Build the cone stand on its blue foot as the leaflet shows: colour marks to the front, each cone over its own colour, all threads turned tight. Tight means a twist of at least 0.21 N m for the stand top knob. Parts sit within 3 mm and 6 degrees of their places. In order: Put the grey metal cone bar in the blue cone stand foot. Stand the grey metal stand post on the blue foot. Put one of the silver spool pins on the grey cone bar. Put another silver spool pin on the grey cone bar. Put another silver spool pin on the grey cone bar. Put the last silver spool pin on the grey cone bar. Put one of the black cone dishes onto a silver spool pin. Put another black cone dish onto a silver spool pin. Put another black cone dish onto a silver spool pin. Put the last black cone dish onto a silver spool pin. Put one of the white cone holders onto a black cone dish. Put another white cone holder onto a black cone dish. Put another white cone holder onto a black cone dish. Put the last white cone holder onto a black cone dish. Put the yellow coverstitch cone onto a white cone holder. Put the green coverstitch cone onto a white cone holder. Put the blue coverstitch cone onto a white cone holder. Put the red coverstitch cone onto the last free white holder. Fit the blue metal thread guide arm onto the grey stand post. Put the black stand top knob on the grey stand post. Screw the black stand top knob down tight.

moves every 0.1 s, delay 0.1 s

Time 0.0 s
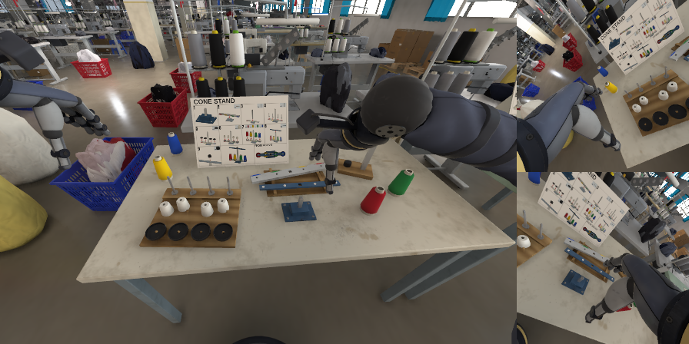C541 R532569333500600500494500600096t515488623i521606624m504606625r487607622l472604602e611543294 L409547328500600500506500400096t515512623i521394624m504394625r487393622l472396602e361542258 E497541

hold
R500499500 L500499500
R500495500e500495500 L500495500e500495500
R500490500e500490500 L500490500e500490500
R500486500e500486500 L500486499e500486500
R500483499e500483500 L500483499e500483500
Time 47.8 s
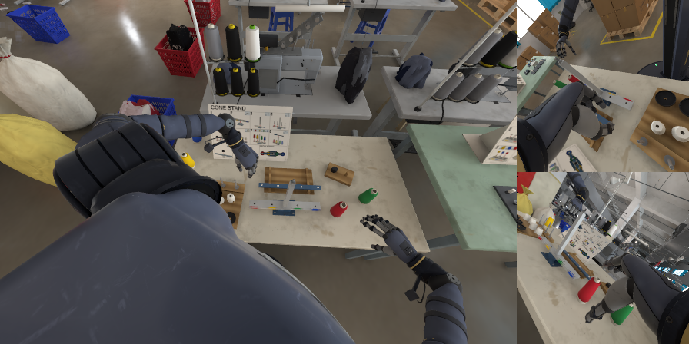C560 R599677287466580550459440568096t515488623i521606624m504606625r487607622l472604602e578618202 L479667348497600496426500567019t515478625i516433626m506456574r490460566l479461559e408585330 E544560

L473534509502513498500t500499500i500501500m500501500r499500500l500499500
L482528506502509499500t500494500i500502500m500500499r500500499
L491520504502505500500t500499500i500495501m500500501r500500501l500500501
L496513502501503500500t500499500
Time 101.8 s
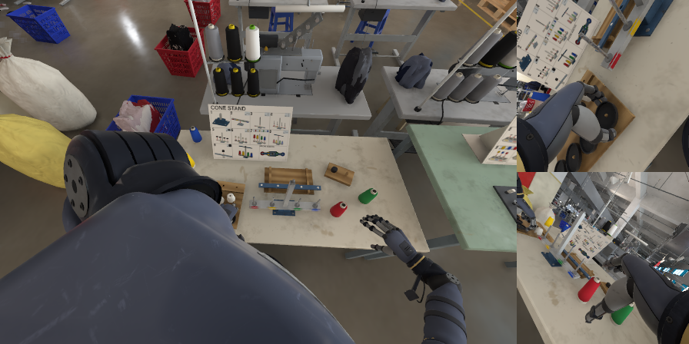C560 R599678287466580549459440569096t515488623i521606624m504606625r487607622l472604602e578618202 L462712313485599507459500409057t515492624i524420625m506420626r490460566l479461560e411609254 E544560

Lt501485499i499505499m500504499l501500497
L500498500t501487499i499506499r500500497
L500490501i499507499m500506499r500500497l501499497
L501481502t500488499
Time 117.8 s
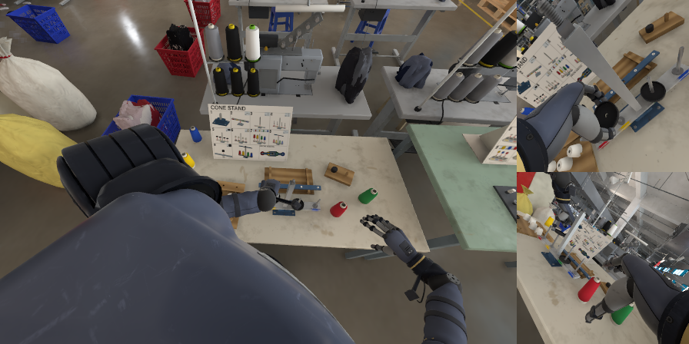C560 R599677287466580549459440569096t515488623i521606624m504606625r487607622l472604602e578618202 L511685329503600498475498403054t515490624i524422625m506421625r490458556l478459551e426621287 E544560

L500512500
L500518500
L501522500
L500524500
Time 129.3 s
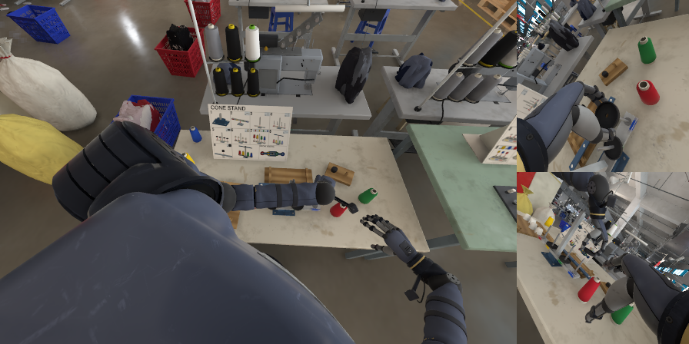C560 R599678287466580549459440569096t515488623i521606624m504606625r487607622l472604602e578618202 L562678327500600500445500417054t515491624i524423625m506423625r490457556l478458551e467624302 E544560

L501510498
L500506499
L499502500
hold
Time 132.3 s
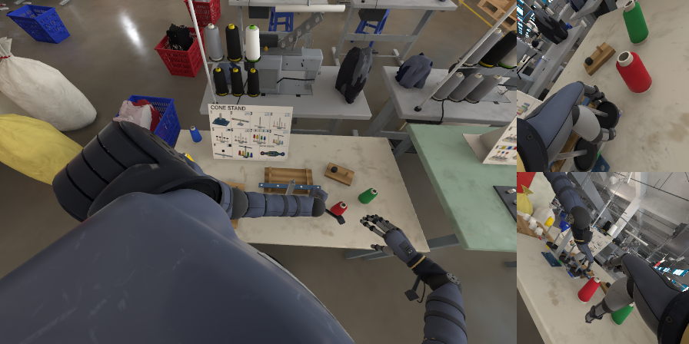C560 R599677287466580549459440569096t515488623i521606624m504606625r487607622l472604602e578618202 L563705327499600500444500417053t515491624i524424625m506423625r490457556l478458551e476624298 E544560

Lt500502500i500497500m500497500
Lt500503500i500496500m500496500
L500499500t500507500i500489500m500489500r500501502l500501501
Lt500506500i500488500m500489500r500502506l501502504
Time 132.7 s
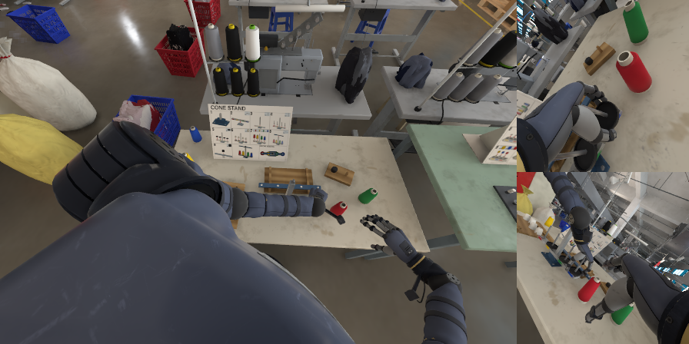C560 R599677287466580549459440569096t515488623i521606624m504606625r487607622l472604602e578618202 L563705327499600500444499417059t515494624i524421625m506420625r490457556l478458551e476624298 E544560

Lt500502500r500501504l500502503
Lr500501503l501502505
Lr500501505l500500503
Lm500499500
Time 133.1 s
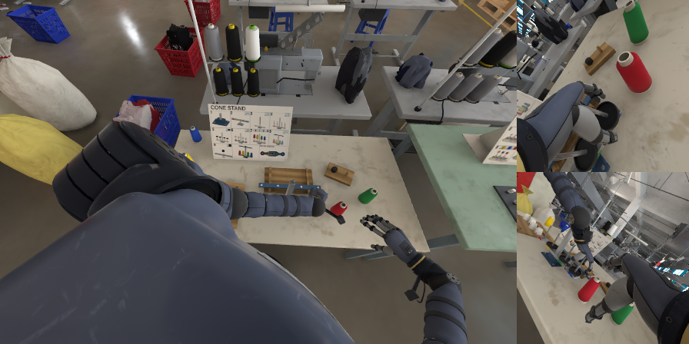C560 R599677287466580549459440569096t515488623i521606624m504606625r487607622l472604602e578618202 L563705327499600500444499417075t515499624i524409625m506409625r490459560l478460555e476624298 E544560

Lr500500504l500500502
L500494500
L499484500r500500501
L499472500r500500501l501500501
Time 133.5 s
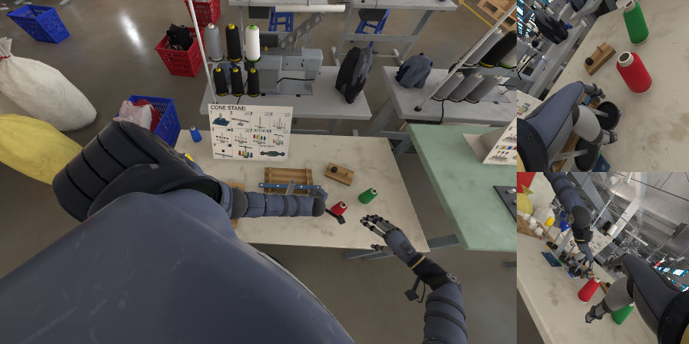C560 R599677287466580549459440569096t515488623i521606624m504606625r487607622l472604602e578618202 L563704327499600500444499417075t515498624i524409625m506409625r490460565l478460558e475624298 E544560

L500463500
L500457501500499500500
L498455503500497500500l500501501
L492457509500495500500e490498509
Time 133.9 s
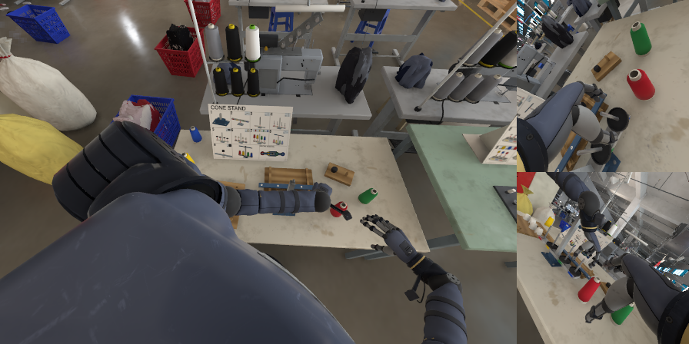C560 R599677287466580549459440568096t515488623i521606624m504606625r487607622l472604602e578618202 L563689327499600500444500417075t515498624i524409625m506409625r490460566l479460559e470624300 E544560

L484461520500492500500e488497512
L474467529500489500500e484498512
L466474531500487501500e479498510
L460481531500486500500e476498508
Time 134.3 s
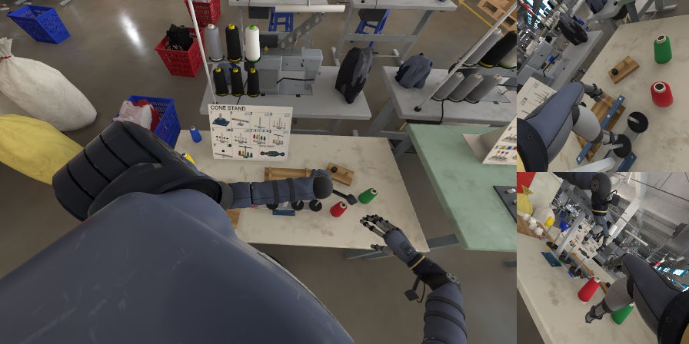C560 R599678287466580550459440568096t515488623i521606624m504606625r487607622l472604602e578618202 L556671335500600500455500411075t515498624i524409625m506409625r490460566l478461560e464624304 E544560

L456488529500485500500e472498505
L453493525500485500500e471498502
L451496521500484501500e469498499
L449499517500483501500
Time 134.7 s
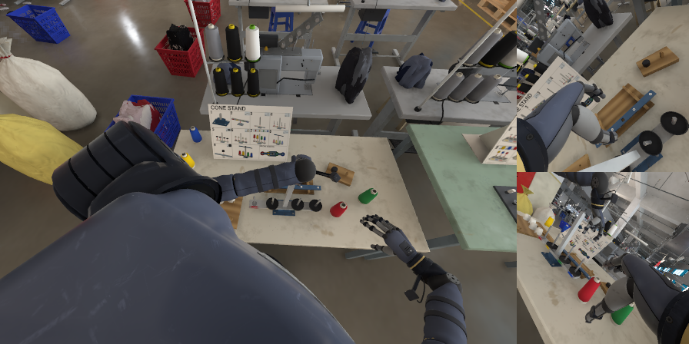C560 R599678287466580550459440568096t515488623i521606624m504606625r487607622l472604602e578618202 L537665347500600500475500403075t515498624i524409625m506409625r490460566l478461560e451623306 E544560

L448501513500483500500
L447504509500483500500
L446506506500482500500
L446507502500481501500
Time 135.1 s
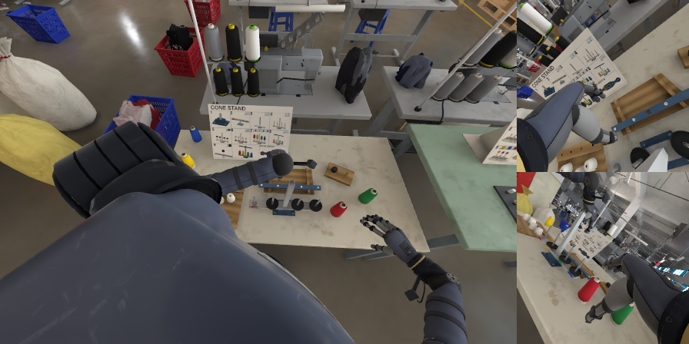C560 R599678287466580549459440569096t515488623i521606624m504606625r487607622l472604602e578618202 L514665353500600500501500400075t515498624i524409625m506409625r490460566l478461560e437622302 E544560

L447508499500481501500e472494484
L448510496500481500500e472493483
L449511493500481500500e474493479
L449511490500481501500
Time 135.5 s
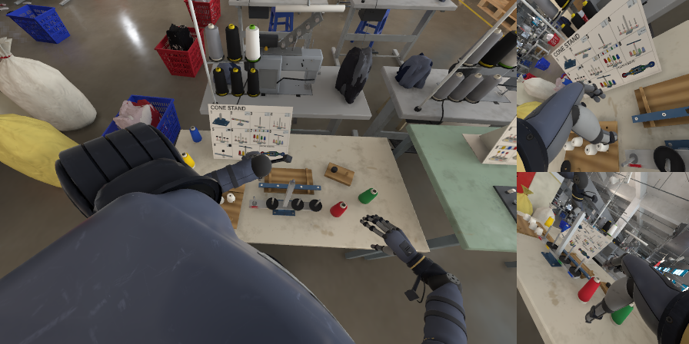C560 R599677287466580550459440568096t515488623i521606624m504606625r487607622l472604602e578618202 L490669353500600500530500404075t515498624i524409625m506409625r490460566l478461560e424619295 E544560

L450512489500482501500
L451513487500482500500
L451513485500481500500e482491474
L451514483500481501500e484490474
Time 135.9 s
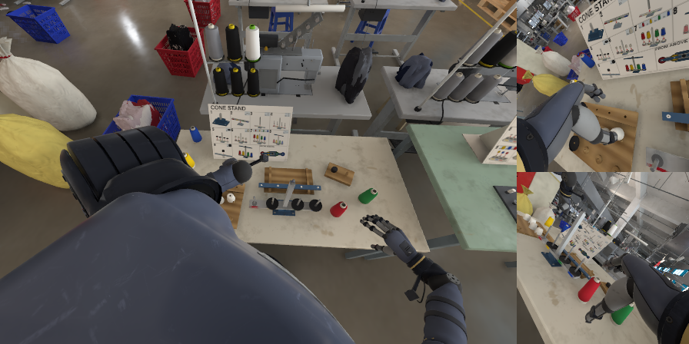C560 R599677287466580549459440569096t515488623i521606624m504606625r487607622l472604602e578618202 L468674349501600500555499417075t515498624i524409625m506409625r490460566l478461560e414616283 E544560

L451515481500482501500e486490473
L452516480500482501500e488490473
L453517479500482500500e490490474
L453517478500483500500e492490475
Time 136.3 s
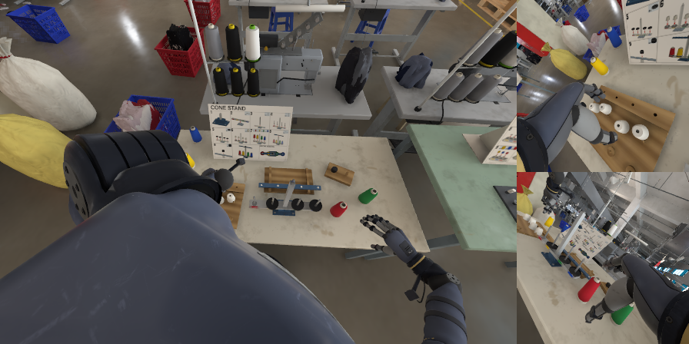C560 R599677287466580550459440568096t515488623i521606624m504606625r487607622l472604602e578618202 L447681340500600500576499435075t515498624i524409625m506409625r490460566l478461560e408611272 E544560

L454518477500484501500e494490476
L455519476500485501500e496491478
L457521476500486500500e497492480
L460522477500487500500e499494484
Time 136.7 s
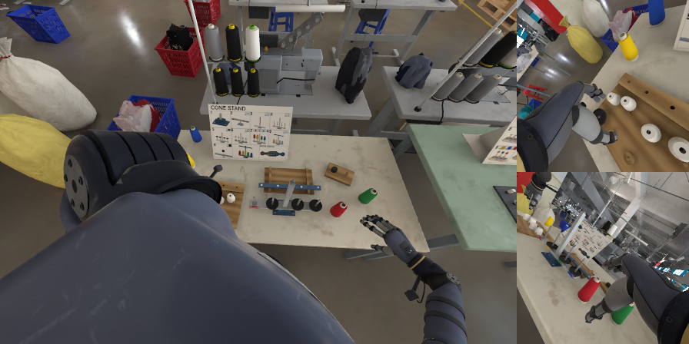C560 R599678287466580549459440569096t515488623i521606624m504606625r487607622l472604602e578618202 L426689330500600500590500456075t515498624i524409625m506409625r490460566l478461560e405606261 E544560

L464522479500489501500e501496488
L472521484500491501500e503500493
L483519490500494500500
L492515495500497500500
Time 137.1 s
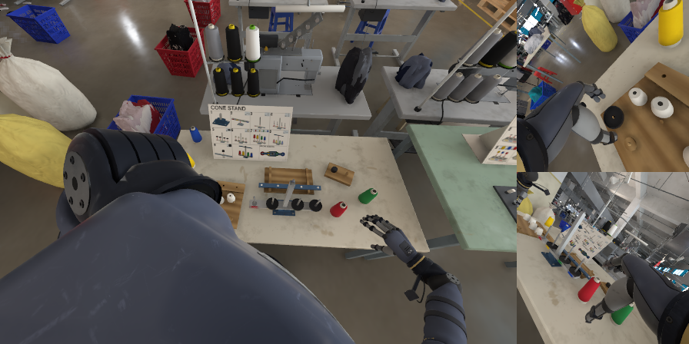C560 R599678287466580550459440568096t515488623i521606624m504606625r487607622l472604602e578618202 L410699322500600500596500472075t515498624i524409625m506409625r490460566l478461560e405605255 E544560

L497509498
L500505500
hold
hold
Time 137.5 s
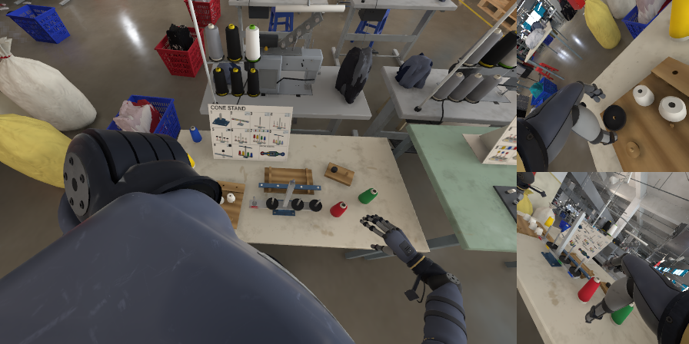C560 R599678287466580549459440569096t515488623i521606624m504606625r487607622l472604602e578618202 L408704320500600500597500475075t515498624i524409625m506409625r490460566l478461560e406606255 E544560

hold
L501508501
L501516501
L501517501
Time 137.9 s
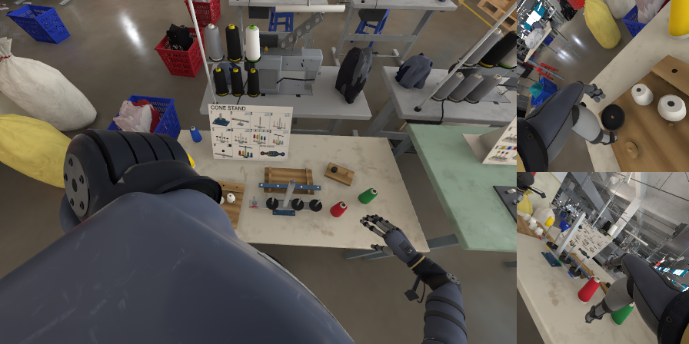C560 R599678287466580550459440569096t515488623i521606624m504606625r487607622l472604602e578618202 L409706321500600500597500475075t515498624i524409625m506409625r490460566l478461560e407607256 E544560

L500514500
L500509500
L500505500
L500503500
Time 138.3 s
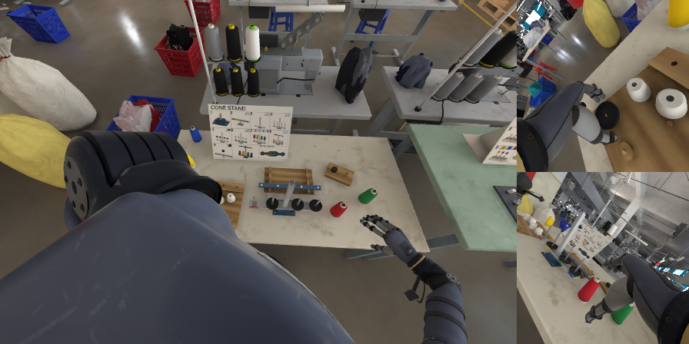C560 R599678287466580549459440569096t515488623i521606624m504606625r487607622l472604602e578618202 L409711321500600500597500475075t515498624i524409625m506409625r490460566l478461560e410610258 E544560

hold
hold
hold
L500499500500499500500t500494500i500505500m500505500
hold
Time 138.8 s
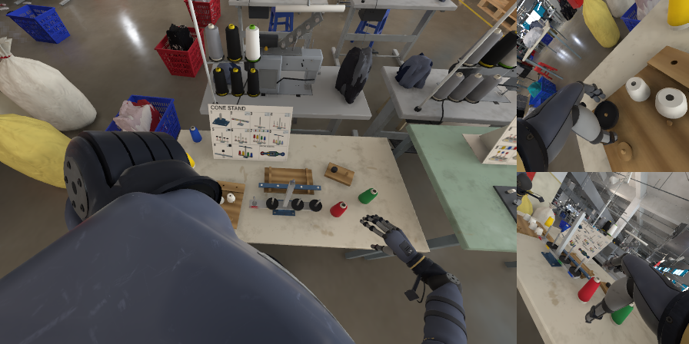C560 R599678287466580549459440569096t515488623i521606624m504606625r487607622l472604602e578618202 L409712321500600500597500475075t515498624i524409625m506409625r490460566l478461560e410610258 E544560

L500500500i500505500m500505500
Lt500495500i500505500m500505500
Lt500495500i500505500m500505500
Li500505500m500505500
